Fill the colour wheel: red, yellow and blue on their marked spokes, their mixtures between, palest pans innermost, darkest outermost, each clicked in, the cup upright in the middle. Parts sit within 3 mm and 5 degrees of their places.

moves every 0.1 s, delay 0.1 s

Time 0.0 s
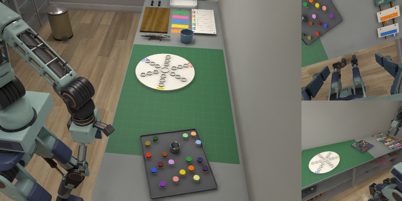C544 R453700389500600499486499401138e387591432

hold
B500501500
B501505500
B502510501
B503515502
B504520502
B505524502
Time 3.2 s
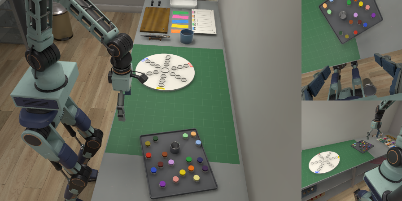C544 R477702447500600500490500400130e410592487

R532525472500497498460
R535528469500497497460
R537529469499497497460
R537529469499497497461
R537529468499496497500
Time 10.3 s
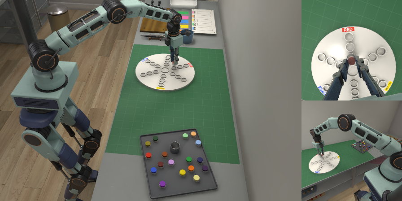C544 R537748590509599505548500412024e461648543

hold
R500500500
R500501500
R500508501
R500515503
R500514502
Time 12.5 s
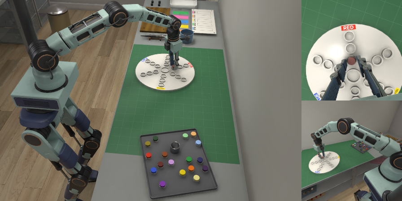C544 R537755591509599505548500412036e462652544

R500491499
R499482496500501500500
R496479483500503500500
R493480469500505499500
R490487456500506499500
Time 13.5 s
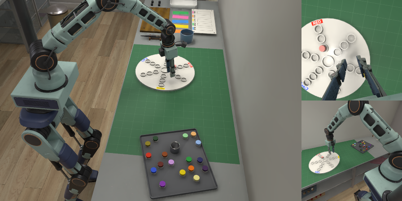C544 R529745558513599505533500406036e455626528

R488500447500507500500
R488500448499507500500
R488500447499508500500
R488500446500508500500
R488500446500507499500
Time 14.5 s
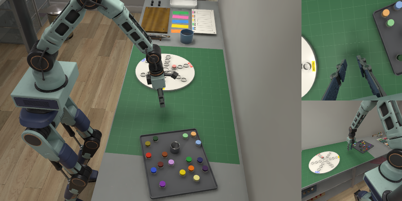C544 R515745499516599501504500400036e446610501

R488500447500508499500
R489500448499508499500
R488500447499507500500
R488500447500507499500
R488500445500508499500
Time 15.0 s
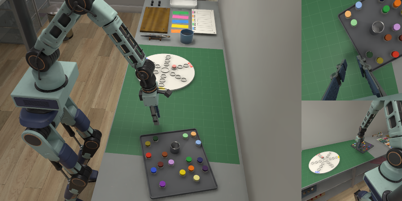C544 R508745470518598498491500400036e442608487

R488500446499508499500
R488501448499507499500
R488502448499507499500
R490504454499507499500
R492508464500505500500
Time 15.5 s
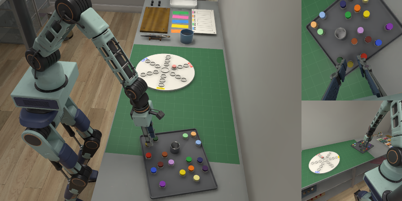C544 R501746441520598495477500403036e438609472

R495510478500503500500
R497509489499502500500
R499505496
hold
hold
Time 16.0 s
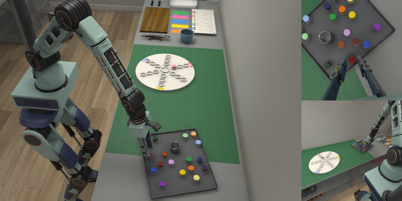C544 R499750432520598494472500404036e438613465

hold
R500509500
R500518500
R500518500
R500513500500500500482
R500507501
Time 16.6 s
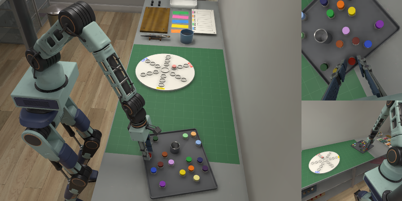C544 R499756432519598494472499404035e441616464

hold
R500501500
hold
hold
R500492500500500500490
R500481501
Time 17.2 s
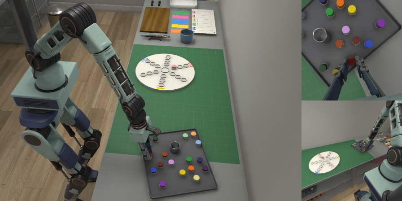C544 R499757433519598494472500404025e442617463

R502471508500499500500
R505468518500497500500
R510476533500495500500
R513486545500494500500
R515494552500493500500
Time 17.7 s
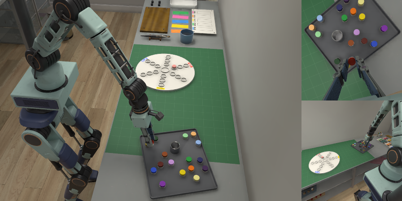C544 R502743443520598495477499403024e437609471

R515498553501493500500
R515501553501493500500
R515500552500493500500
R515500553500493500500
R515500551501493500500
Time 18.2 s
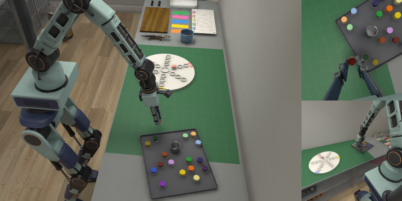C544 R510742472521598497490499400024e440607486

R515500551501493500500
R514500552500493500500
R514500553500492500500
R515500553501492500500
R515500552501493500500
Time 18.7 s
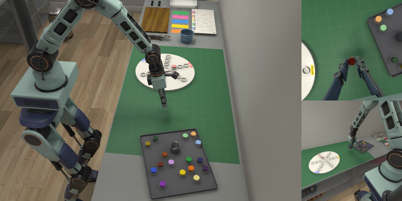C544 R518742498520598500503499400024e445609499

R515500553500493499500
R515500553500493499500
R514501551501493500500
R515500551501493500500
R515500552500493499500
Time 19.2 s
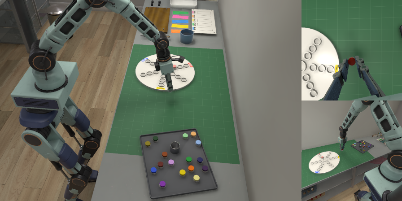C544 R527743529520598503518500402024e449614512

R514500553500492499500
R515500552501492500500
R516500552501493500500
R515500552500493499500
R514500553500493499500
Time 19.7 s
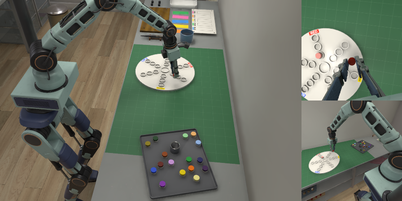C544 R536743558519598506531500405024e455624525

R514500552501493499500
R515501551501493500500
R515502550501493500500
R513507545501494499500
R511510535501495499500
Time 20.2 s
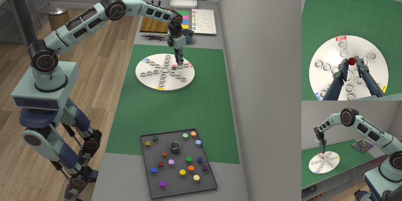C544 R544743586518598509543500410024e460641538

R507511522501497499500
R504510510
R502506503
hold
R500500500
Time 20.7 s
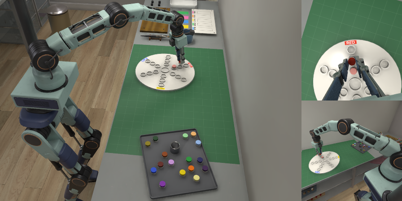C544 R546748595519598510547500412024e462653543

hold
R500501500
R500508500499499500500
R500514500
R499514500500500500500
R500509500
R500506500
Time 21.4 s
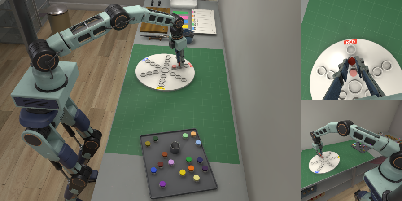C544 R546753595518598509547500412024e463656544

R500507500
R500507500
R500509500
R500512500
R500514500
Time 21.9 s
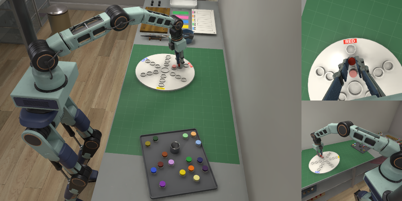C544 R546754595519598510547500412024e463657544

R500515500
hold
hold
R500508500
R500502500500500501511
R500500500
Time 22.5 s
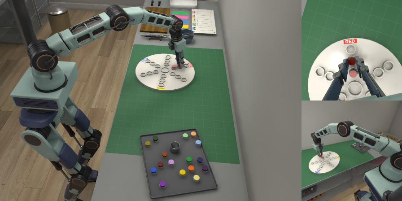C544 R546754595519598510547500412024e463657544

hold
hold
R500498500
R500491499
R499482495
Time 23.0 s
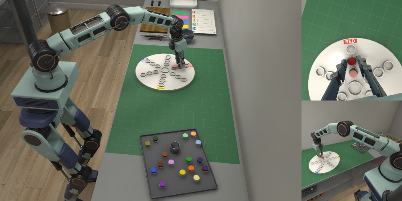C544 R546754595518598510547500412036e463656544

R496479482500502500500
R493483468500503499500
R491489455500503499500
R490495448500504500500
R490499446500505500500
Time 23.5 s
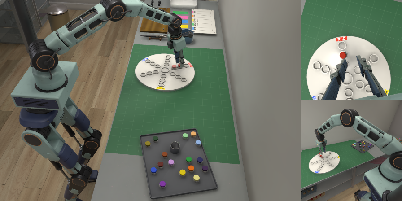C544 R543746582520597509544499410036e460639536

R490500445500504500500
R489500446500504500500
R490500447500504500500
R490500446500505500500
R490500445500505500500
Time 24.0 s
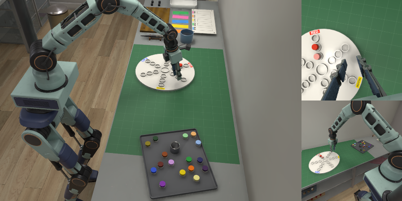C544 R538745552522597509536500407036e457624521

R490500446499504499500
R490500446499504499500
R489500445500504500500
R490500447500504500500
R490500447500505500500
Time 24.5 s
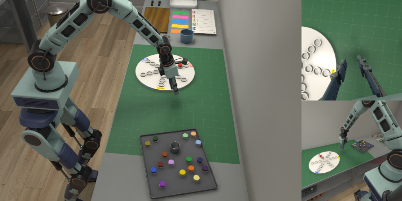C544 R532745522524597507529500404036e453616505

R490500446500505499500
R490500445500504499500
R490500445500504500500
R491500447500504500500
R490501446500505499500
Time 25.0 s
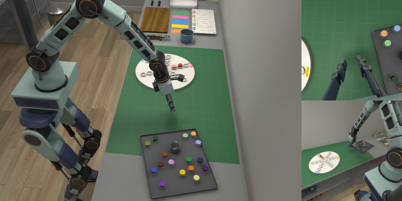C544 R526745492526596506520500402036e448613488

R490500446500505499500
R490500445499504499500
R490500447500504499500
R490500446500505499500
R490500445500505499500
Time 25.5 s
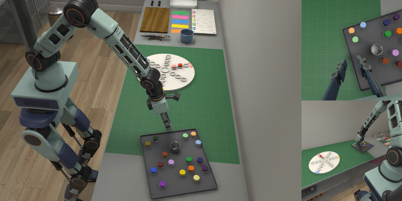C544 R521745465528596503513499401036e442613471

R490500447500504499500
R490501446500504499500
R491502447499504499500
R492505454499504500500
R493507464500503500500
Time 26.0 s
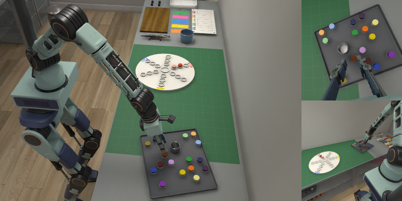C544 R514746432530595501504500400036e436617456

R495509476500502500500
R498509488
R500506496499501499500
hold
hold
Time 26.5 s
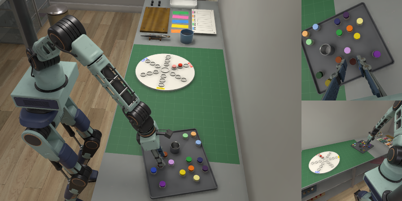C544 R512750421531595500501500400036e435621449

hold
R500509500
R499518500
R500519500
R500513500500500500482
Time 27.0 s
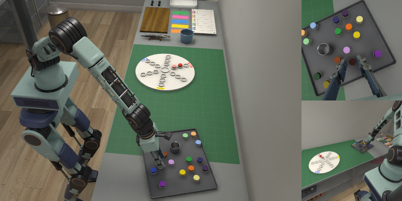C544 R512754421531595500500499400036e436623448

R500507500
hold
hold
R500491500
R500481502
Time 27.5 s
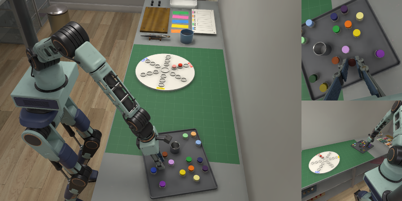C544 R512757421531595500500499400025e437626447

R502471509500499500490
R504468518
R508476533500497501500
R512486546500496500500
R512495552500496500500
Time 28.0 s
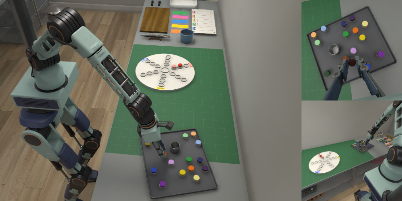C544 R514744429531595500503499400025e435616455

R512498554500496500500
R513500554501495500500
R514500554501495500500
R513500554500496500500
R512500553500496500500
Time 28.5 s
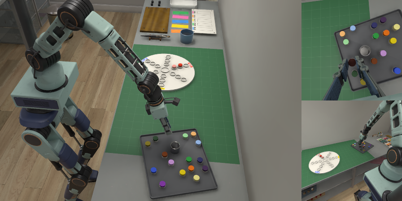C544 R521742458531595503511500401025e440612469

R513500553500496500500
R513500553500496500500
R513500553500496500500
R513500554500495500500
R512500553501495500500
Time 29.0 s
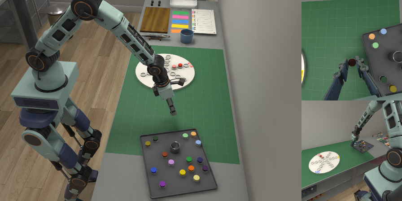C544 R528742485530595505518499402025e447612486

R512500553501496500500
R512500553500496500500
R513500554500496500500
R513500554500496499500
R513500552500496499500
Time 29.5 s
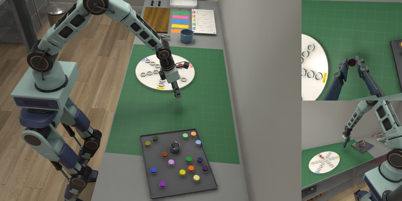C544 R536742517529595507526499404025e452615502

R513500554501495500500
R512500554501495500500
R513500553500496499500
R513500553500496499500
R513500554500496500500
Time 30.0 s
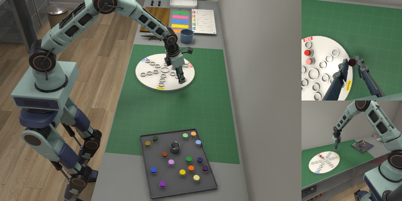C544 R543742546529595510534499406025e456623517

R513500553501496500500
R513500553501496499500
R513500553500496499500
R513501554500495500500
R513503552501495500500
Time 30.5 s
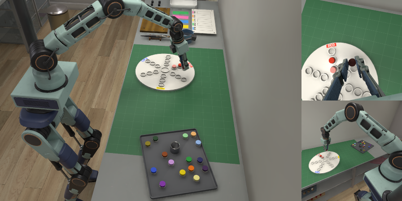C544 R550742575528595512541499409025e460636533

R512506545501496499500
R509509536
R506511523501499499500
R504510510501499499500
R502505503
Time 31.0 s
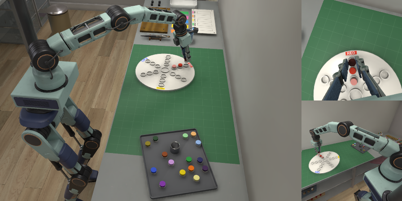C544 R555747597527595513546499411025e464658544

hold
hold
hold
hold
hold
R500507500
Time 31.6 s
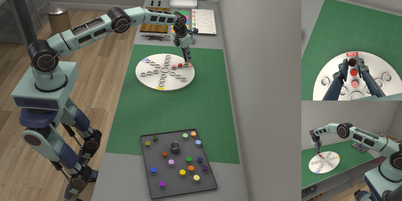C544 R556748598527595514547500412025e464660544

R500514500
R500515500
R500509500
R500506500
R500507500
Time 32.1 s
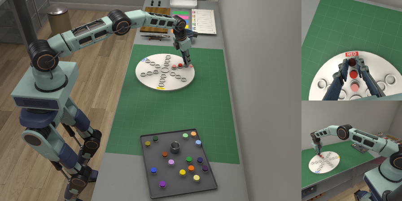C544 R556753598527595514547500412025e464663544

R500508499
R500507499
R500510499
R500512499
R500513499
